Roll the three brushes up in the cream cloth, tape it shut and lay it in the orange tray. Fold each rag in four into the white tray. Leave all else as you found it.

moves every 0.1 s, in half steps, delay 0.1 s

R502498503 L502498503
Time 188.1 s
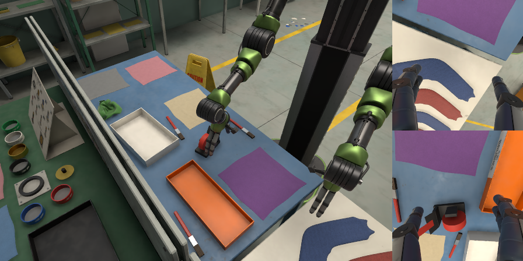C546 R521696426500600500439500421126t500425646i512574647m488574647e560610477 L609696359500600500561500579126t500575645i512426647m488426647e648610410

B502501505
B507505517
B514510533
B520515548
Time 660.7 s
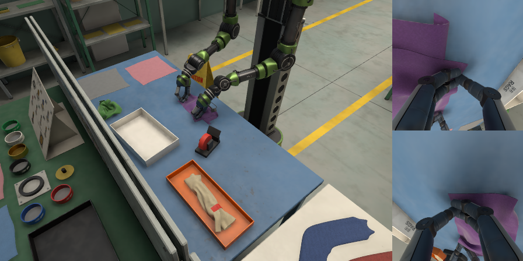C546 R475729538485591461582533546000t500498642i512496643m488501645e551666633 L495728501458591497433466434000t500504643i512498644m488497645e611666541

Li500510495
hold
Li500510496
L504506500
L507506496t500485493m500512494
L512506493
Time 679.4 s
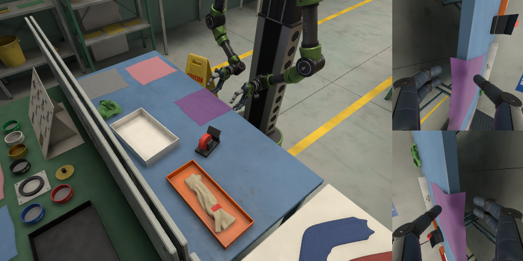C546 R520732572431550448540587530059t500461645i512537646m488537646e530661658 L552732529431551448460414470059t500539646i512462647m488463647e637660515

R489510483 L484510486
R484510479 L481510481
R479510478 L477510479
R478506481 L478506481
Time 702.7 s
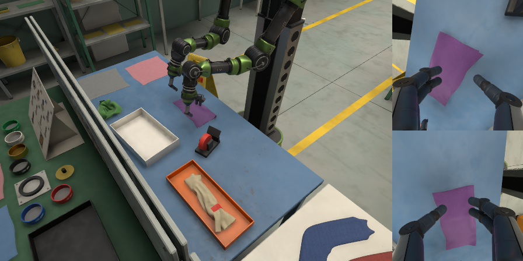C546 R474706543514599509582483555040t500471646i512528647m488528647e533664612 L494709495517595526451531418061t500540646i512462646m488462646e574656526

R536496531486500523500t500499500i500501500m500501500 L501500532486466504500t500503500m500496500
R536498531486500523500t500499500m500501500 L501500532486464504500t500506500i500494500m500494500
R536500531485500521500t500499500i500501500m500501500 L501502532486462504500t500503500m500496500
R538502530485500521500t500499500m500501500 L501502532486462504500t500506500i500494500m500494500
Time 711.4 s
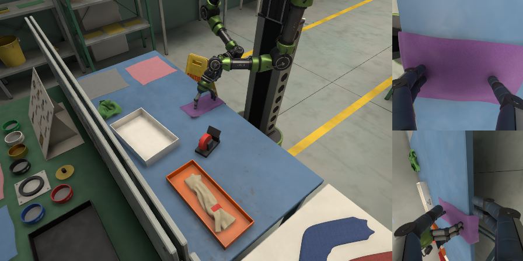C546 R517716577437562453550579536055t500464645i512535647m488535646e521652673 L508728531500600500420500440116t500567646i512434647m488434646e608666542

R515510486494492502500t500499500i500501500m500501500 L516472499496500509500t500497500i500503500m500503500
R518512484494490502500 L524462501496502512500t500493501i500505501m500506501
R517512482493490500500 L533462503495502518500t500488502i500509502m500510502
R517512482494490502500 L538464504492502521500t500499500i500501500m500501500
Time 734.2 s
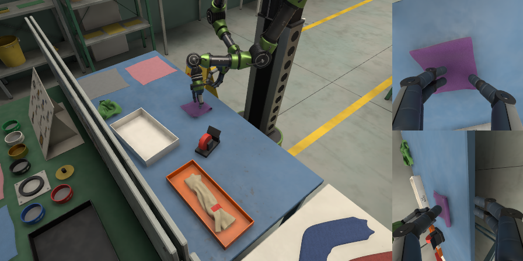C546 R519719566439565455552576539059t500462645i512538646m488537647e531657668 L499718517500600501530501405040t500529646i512472647m488472647e580660540

R547550489487500517500 L504526507500490500500
R541548486491500515500 L503524505500494500500
R530536488495502510500 L503518501500496500500
R521524492497502507500 L501512502
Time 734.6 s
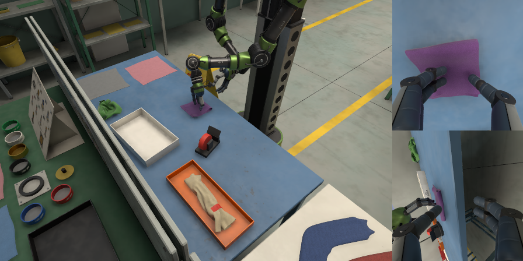C546 R528728565432552448542585531059t500462645i512538646m488537647e530662654 L500723519500600500537500407040t500529646i512472647m488472647e579660540

R511512495 L501506502
R506506498500500500500 L501502502
hold
hold
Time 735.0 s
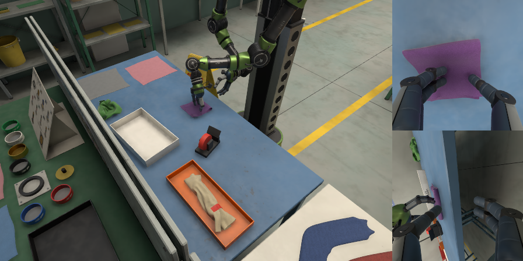C546 R530731564431550448540586530059t500462645i512538646m488537647e533663649 L500724519500600500537500407040t500529646i512472647m488472647e579659540

hold
hold
hold
L503500498
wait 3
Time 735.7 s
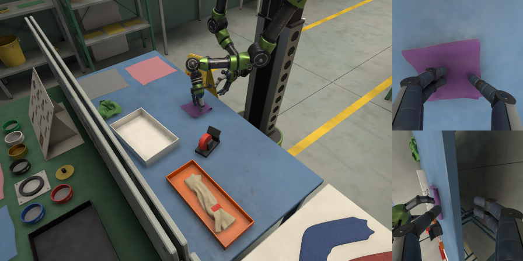C546 R530731564431550448540586530059t500462645i512538646m488537647e533663649 L500724519500600500537500407040t500529646i512472647m488472647e579659540

hold
L503504501
L503510501
L503516501
L502514499
L500510500
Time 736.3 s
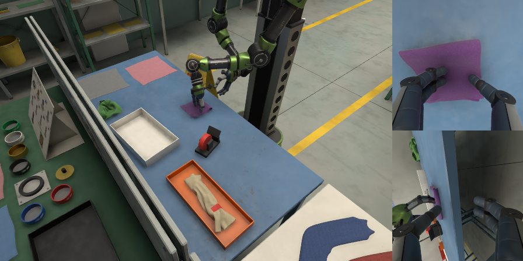C546 R530731564431550448540586530059t500462645i512538646m488537647e533663649 L500726519500600500537499407040t500529646i512472647m488472647e579659540

L500502500
hold
L503500501
hold
L503502501
L502502499500506500500
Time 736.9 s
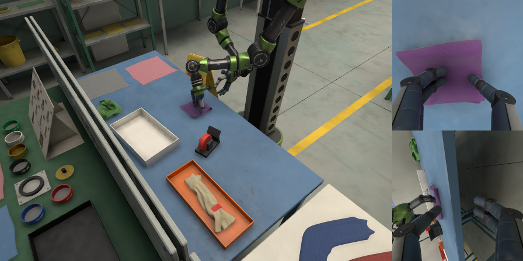C546 R530731564431550448540586530059t500462645i512538646m488537647e533663649 L500727519500600500537500407039t500529646i512472647m488473647e578659540

L502504499500514500500
L503502501500520500500m500499500
L503502501500526500500
L504502500500528500500i500500499
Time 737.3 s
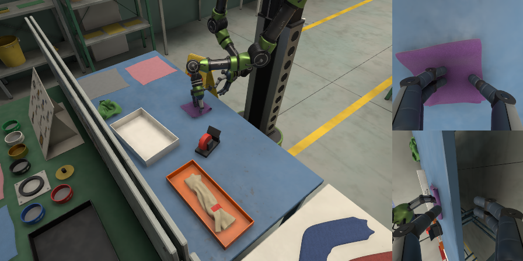C546 R530731564431550448540586530059t500462645i512538646m488537647e533663649 L499727519500600500531500405039t500529646i512472647m488473646e579660540

L503504501500532500500
L503504501498534501500
L504502502498536501500
L507502503500538500500i500500501m500498501
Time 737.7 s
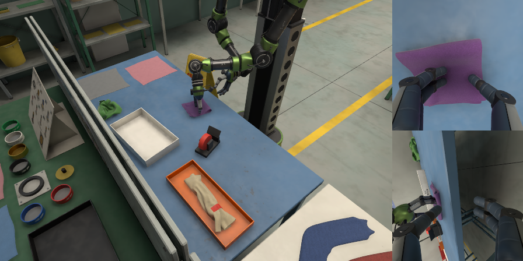C546 R530731564431550448540586530059t500462645i512538646m488537647e533663649 L499728519500600500514500401039t500529646i512472646m488473646e582661541

L509504506500540500500
L511504510500540500500t500500499
L516504514500542500500m500498501
L519504519500542500500
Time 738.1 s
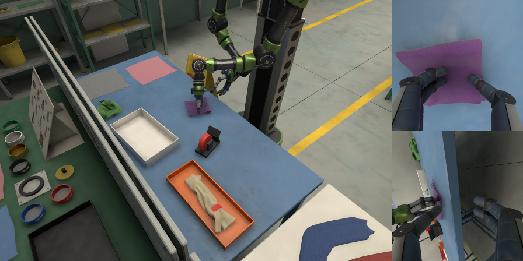C546 R530731564431550448540586530059t500462645i512538646m488537647e533663649 L500727519500600500492500400039t500529646i512472646m488473646e587662541

L524504523500544500500m500497501
L526504526500544500500t500500501
L527504528500544500500
L529504531500544500500
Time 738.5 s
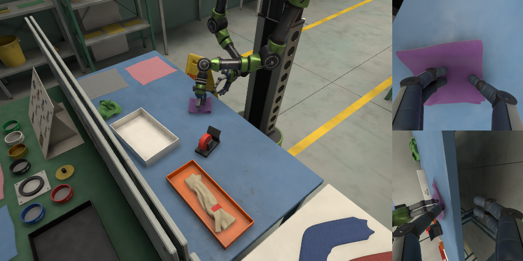C546 R530731564431550448540586530059t500462645i512538646m488537647e533663649 L503728523500600500467500406039t500529645i512473646m488473646e595664542

L530504533498546501500m500496501
L530504533498544501500
L530504533500544500500i500498501
L530504533500542500500
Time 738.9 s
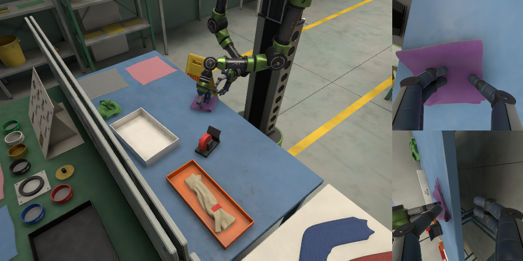C546 R530731564431550448540586530059t500462645i512538646m488537647e533663649 L507727528500600500444500417039t500529646i512473646m488473646e603666543

L530504533500542500500
L529504531500540500500m500496501
L528504530500538500500
L527504528501536502500m500496501
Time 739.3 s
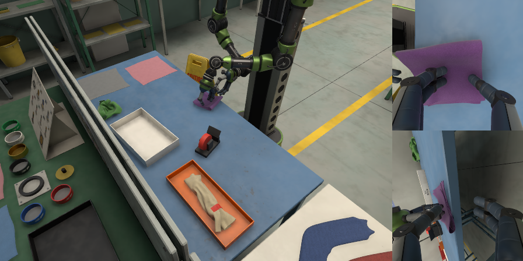C546 R530731564431550448540586530059t500462645i512538646m488537647e533663649 L512727533500600500426500433039t500529646i512473647m488473647e611666543

L523504526501534502500t500501499
L521504522500532500500m500496501
L518504517500530500500
L515504512500526500500m500496501
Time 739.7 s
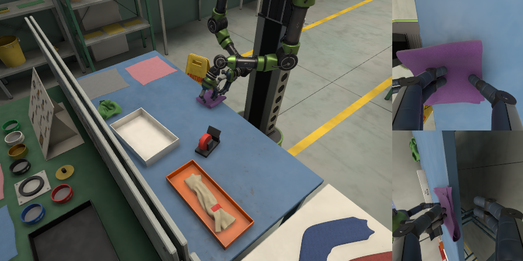C546 R530731564431550448540586530059t500462645i512538646m488537647e533663649 L515727538500600500414500450040t500529645i512473647m488472647e616666542

L511504510500522500500t500500501
L508504505500514500500i500498501
hold
Li500498500
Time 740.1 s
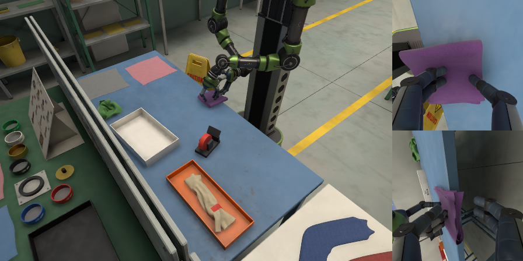C546 R530731564431550448540586530059t500462645i512538646m488537647e533663649 L517727539500600500408500462040t500529645i512472647m488472647e619666542

hold
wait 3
R502500499 L504500500
R501500497 L505492497t500500499
R500502493 L508480490499498503500
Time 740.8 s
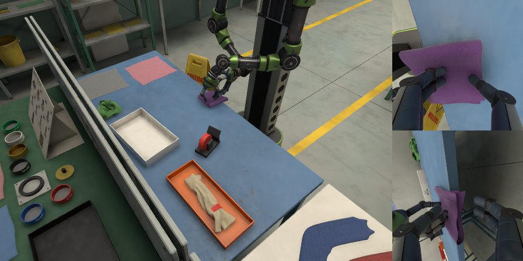C546 R530731564431550448540586530059t500462645i512538646m488537647e533663649 L517727540500600500407500462040t500529646i512472647m488472647e619666542

R501502490 L508468483499494506500i500500501m500498500
R502504489 L512458474497490507500i500501500m500502499
R502504489 L516452466495488508500t500500501m500503499
R501504487499500503500 L520452457495486510500
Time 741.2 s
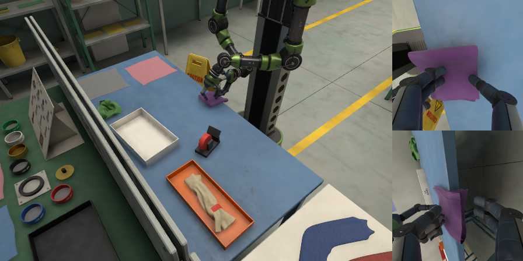C546 R530731562431550448540586530059t500462645i512538646m488537647e534664649 L518723537498600499408498460042t500529645i512471647m488469647e622666542

R502504485 L522454453493484511500
R504502483 L523458447492482514500
R504502483500500500500 L527462445492482514500
R503502486 L527466442491484515500
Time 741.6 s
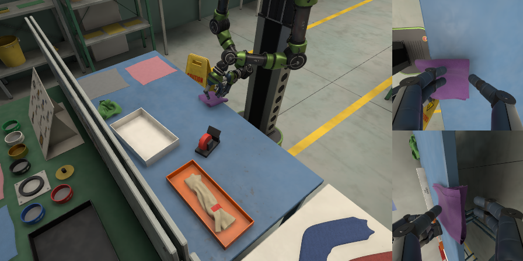C546 R530732560430550448540587530059t500462645i512538646m488537647e536664647 L521715529491600495413490452040t500529646i512472647m488471647e627666543

R503502486 L530470443490484514500
R502502485 L532474442488486515500
R500502486 L535478443488486515500
R499502487 L533480444488488515500
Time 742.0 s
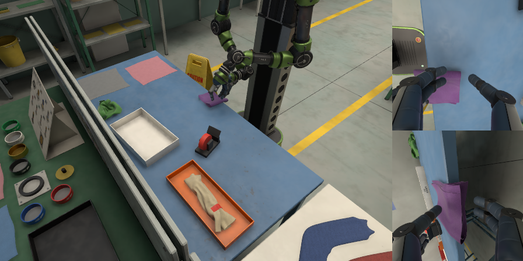C546 R531732557431550448540587530059t500462645i512538646m488537647e538665645 L526710519484598489419480445040t500529646i512472647m488472647e635664545

R500502488 L528482451490490514500
L521486463492492510500
R501500494 L516492476
L509496487498498504500
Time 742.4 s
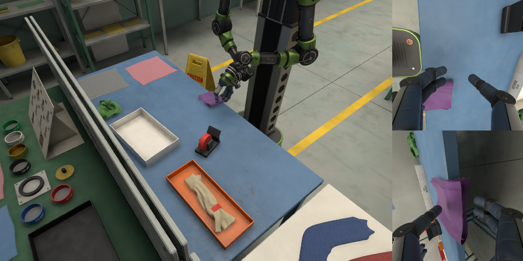C546 R531733555431550448540587530059t500462645i512538646m488537647e539665644 L531707510477596482425471441040t500529646i512472647m488472647e641663548

L504498495
hold
hold
hold
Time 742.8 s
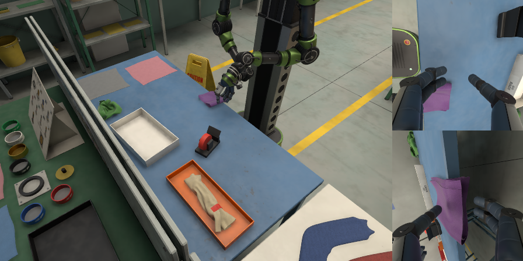C546 R531733555431550448540587530059t500462645i512538646m488537647e539665644 L532706508476595481426469441040t500529646i512472647m488472647e642662549

R499500498
R495500496
R491500489
R486500485
R481500481
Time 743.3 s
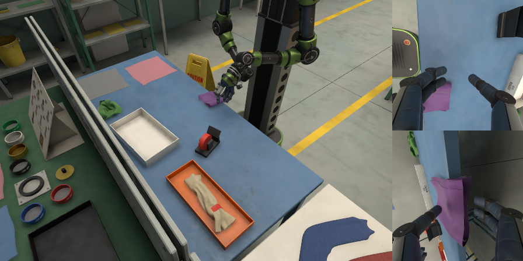C546 R529733553431550448540587530059t500462645i512538646m488537647e540665644 L532706508476595481426469441040t500529646i512472647m488472647e642662549

R479500482
R481498486t500505500i500496500m500496500
R487498491t500503500i500497500m500497500
R495496496t500503500
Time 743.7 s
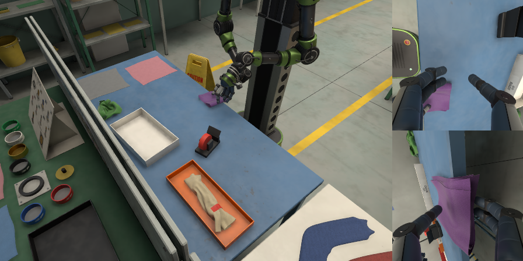C546 R526733550431550448540587530056t500463645i512537646m488536647e542665644 L532706508476595481426469441040t500529646i512472647m488472647e642662549

R500496500t500508499i500493500m500493499
R502494503t500501500i500499500m500499500
R502494503499500498500t500506500i500496500m500495500
R504494502t500502501
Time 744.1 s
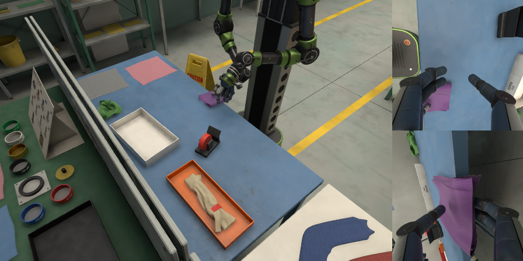C546 R526732550431550448540587530047t500468645i512533646m488532646e542665644 L532706508476595481426469441040t500529646i512472647m488472647e642662549

R504494502t500503500m500498500
R504496502t500508498i500493499m500494499
R504496502t500505500i500496500m500495500
R504496502i500496500
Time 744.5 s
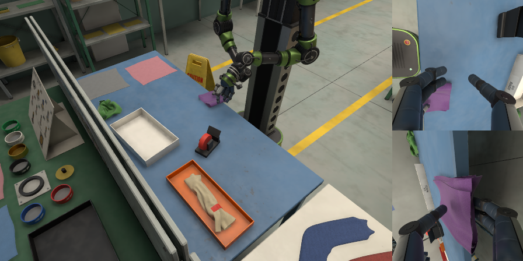C546 R526731551431550448540586530038t500474644i512529646m488528646e541665645 L532706508476595481426469441040t500529646i512472647m488472647e642662549

R504496502t500502501i500496501m500496501
R505498504t500503501m500496501
R505498504t500504500i500496500m500495500
Rt500504500i500495500m500494500
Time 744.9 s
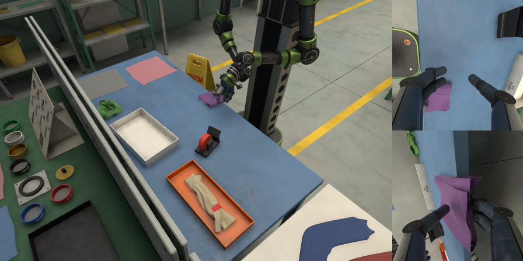C546 R527731551431550448540587530030t500477646i512525647m488523647e541665645 L532706508476595481426469441040t500529646i512472647m488472647e642662549

R502498503t500505500i500495500m500494500
R502498503i500495500m500495500
R504498502t500505500i500495500m500494500
R504498502t500504500i500495500
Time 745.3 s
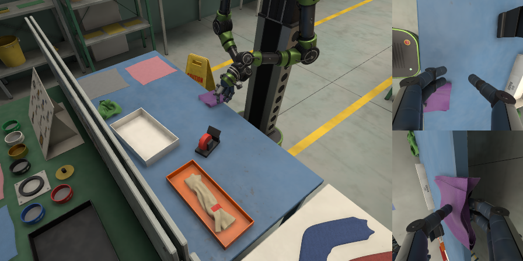C546 R527731551431550448540587530019t500482646i512519647m488517647e540665645 L532706508476595481426469441040t500529646i512472647m488472647e642662549

R504498502t500505500i500495500m500494500
R504498502t500504500i500495500
Ri500495500
R502500503t500505498i500496499m500495498
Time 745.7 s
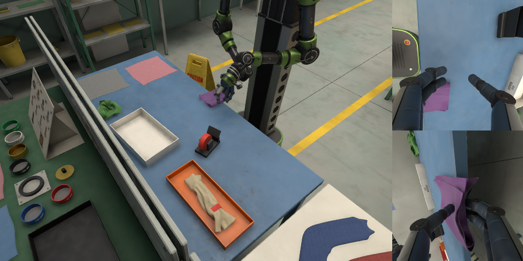C546 R528730552431550448540587530010t500486646i512515647m488512647e540665645 L532706508476595481426469441040t500529646i512472647m488472647e642662549

Rt500512495i500491497m500490496
Rt500517492i500487495m500485494
R501500502i500488495
R501500502
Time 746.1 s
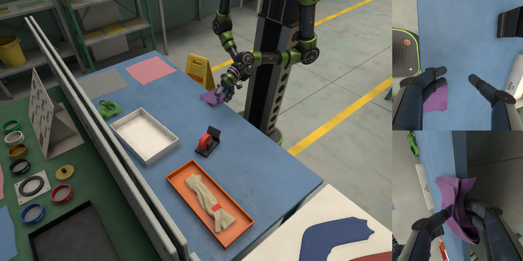C546 R528730552431550448540587530002t500491644i512511646m488510646e540665645 L532706508476595481426469441040t500529646i512472647m488472647e642662549

R500500500
R500500500
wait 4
R500494500
R500486500
R497472499
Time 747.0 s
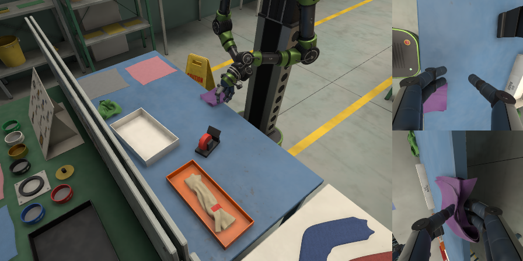C546 R528730552431550448540587530001t500491644i512510646m488509646e540665645 L532706508476595481426469441040t500529646i512472647m488472647e642662549

R497458499502500499500
R494444499
R491434496
R487430494502500499500
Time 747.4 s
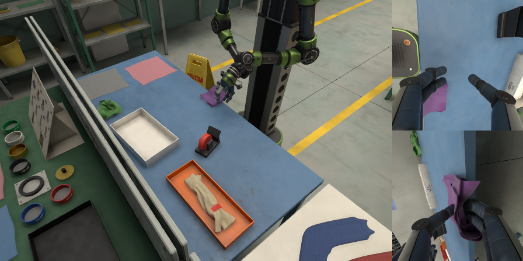C546 R528724552431551448541586530001t500491644i512510646m488509646e538664649 L532706508476595481426469441040t500529646i512472647m488472647e642662549

R484430494
R480430491502500499500
R476432492502500499500
R472434489503500498500
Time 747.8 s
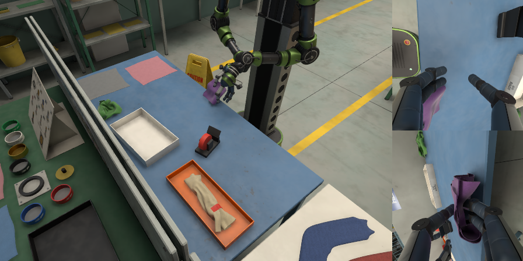C546 R525712551432552449542585532001t500491644i512510646m488509646e536662655 L532706508476595481426469441040t500529646i512472647m488472647e642662549

R468436487
R465438486501500497500
R463442483501500497500
R459448481
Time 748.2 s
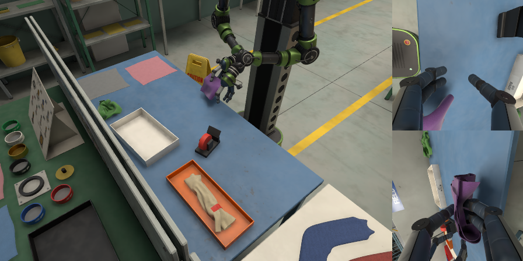C546 R520701548433555450543584533001t500491644i512510646m488509646e538661660 L532706508476595481426469441040t500529646i512472647m488472647e642662549

R456452478
R450458477500500500500
R448464474
R444470471502500499500
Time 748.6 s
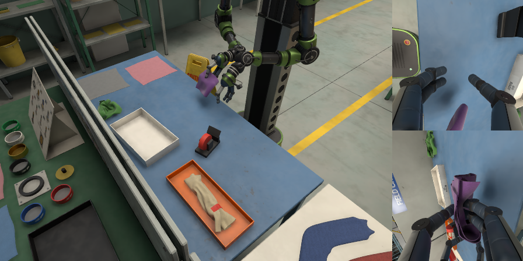C546 R513694545433556450544583534001t500491644i512510646m488509646e543661662 L532706508476595481426469441040t500529646i512472647m488472647e642662549

R443472470
R440474469
R440476469
R440480469499500498500
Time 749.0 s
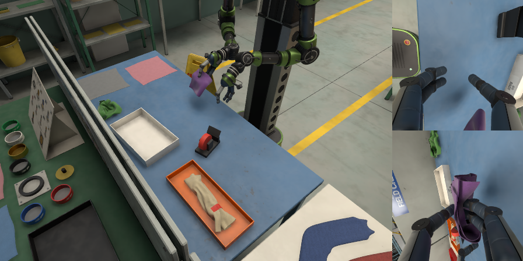C546 R502688539434557451545582534001t500491644i512510646m488509646e549662658 L532706508476595481426469441040t500529646i512472647m488472647e642662549

R441482466
R441486466
R440490465500498500500
R440494465
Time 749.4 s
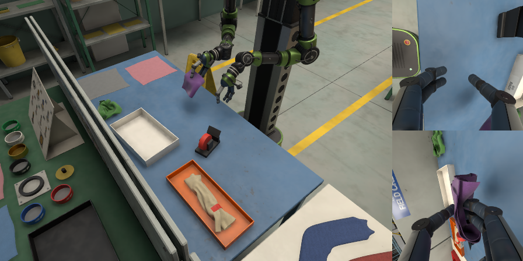C546 R492685533434557451546582534001t500491644i512510646m488509646e552664652 L532706508476595481426469441040t500529646i512472647m488472647e642662549

R440496465
R439496463
R439496463
R439498463
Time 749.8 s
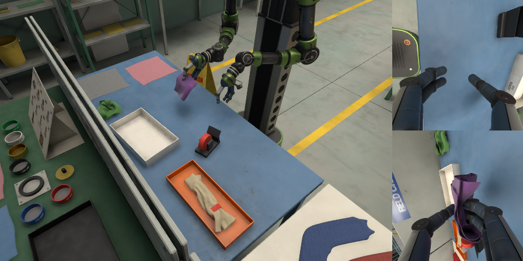C546 R483685528435557450546582535001t500491644i512510646m488509646e552666643 L532706508476595481426469441040t500529646i512472647m488472647e642662549

R442498464500498500500
R446498468
R451498472
R464498478
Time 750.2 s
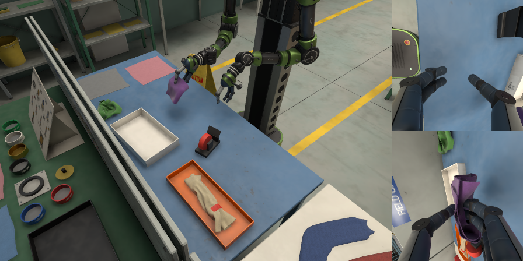C546 R472685521435557450545582535001t500491644i512510646m488509646e550666634 L532706508476595481426469441040t500529646i512472647m488472647e642662549

R477498486
R490498495
hold
hold
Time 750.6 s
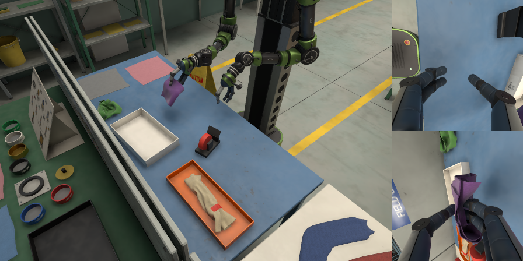C546 R466685517435558450545582535001t500491644i512510646m488509646e548666629 L532706508476595481426469441040t500529646i512472647m488472647e642662549

hold
hold
hold
L501498502
Re500508500 Le499508498
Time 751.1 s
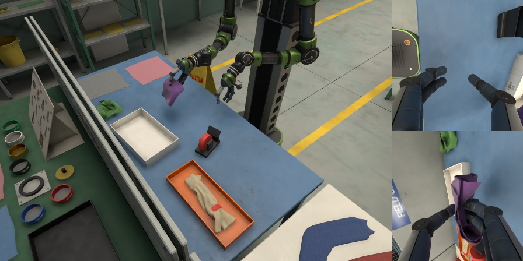C546 R466685517435558450545582535001t500491644i512510646m488509646e547666629 L532706508476595481426469441040t500529646i512472647m488472647e642662549

R501496502e500516500 Le499518498
Re499526498 L501498502e499526498
Re499532498 Le497532499
Re499538498 Le496540498
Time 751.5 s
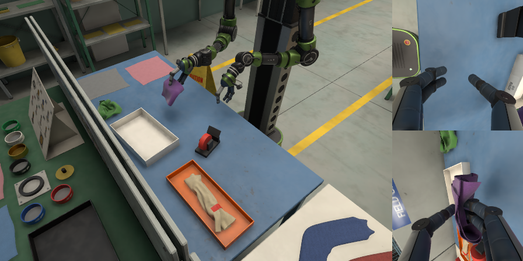C546 R466685517435557450545582535001t500491644i512510646m488509646e547669629 L532706508476595481426469441040t500529646i512472647m488472647e642664549

Re498544497 Le494546499
Re498548497 Le493550497
Re497550495 Le491554496
Re496552493 Le488556496
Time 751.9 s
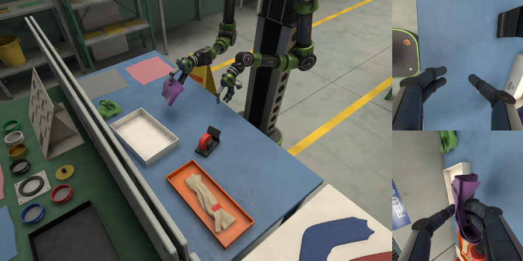C546 R466685517435558450545582535001t500491644i512510646m488509646e547676628 L532706508476595481426469441040t500529646i512472647m488472647e641672549

Re495552492 Le486558497
Re496552490 Le485558495
Re495552489 Le483558496
Re495550489 Le482554495
